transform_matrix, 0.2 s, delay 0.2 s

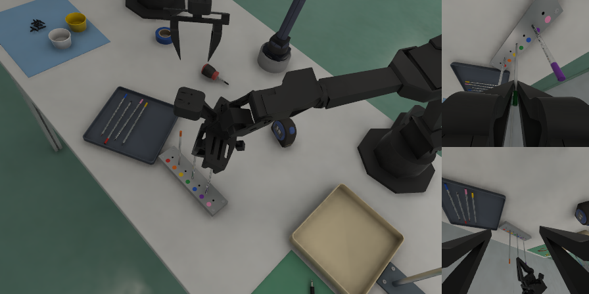R 311 -78 167, 40 36 -84, -68 74 0, 66. L 500 94 141, 23 -41 -88, 87 49 0, 4. Camera 785 295 713, -48 -25 -84, -63 77 14
right matrix: -0.620 -0.677 0.397 0.311 -0.570 0.736 0.365 -0.078 -0.539 0.000 -0.842 0.167; gripper: 0.066
left matrix: -0.428 0.873 0.233 0.500 0.769 0.487 -0.414 0.094 -0.475 0.002 -0.880 0.141; gripper: 0.004

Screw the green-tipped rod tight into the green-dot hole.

right matrix: -0.620 -0.677 0.396 0.311 -0.571 0.736 0.364 -0.078 -0.538 0.000 -0.843 0.167
left matrix: 0.149 0.984 -0.098 0.499 0.861 -0.178 -0.476 0.094 -0.486 -0.014 -0.874 0.141; gripper: 0.000
